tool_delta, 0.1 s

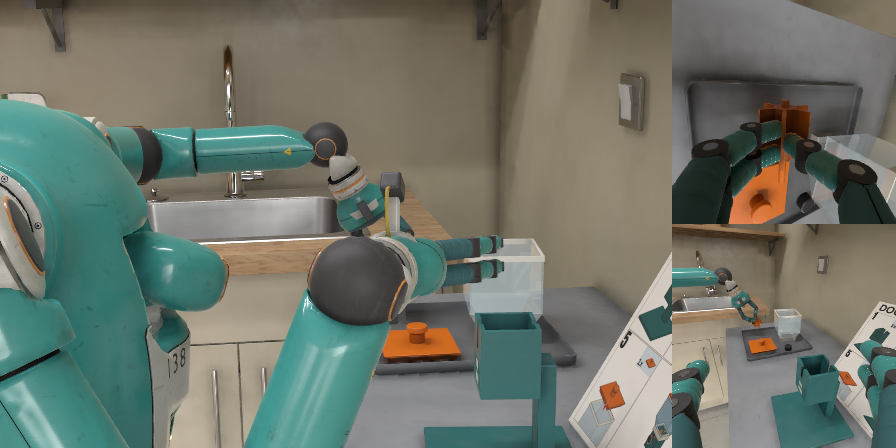R 74 250 937, 27 17 95, 96 -7 -26, 126, tips 0 -75 146, 12 74 147, -12 74 147. L 92 431 1568, 49 87 7, 87 -49 9, 0, tips 0 6 145, 12 -8 146, -12 -8 146. Base. Camera 529, -1 22 97, 100 2 0

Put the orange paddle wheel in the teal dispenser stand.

R500500500 L500502493500500500500t500481490i500515493m500515492 B500500500
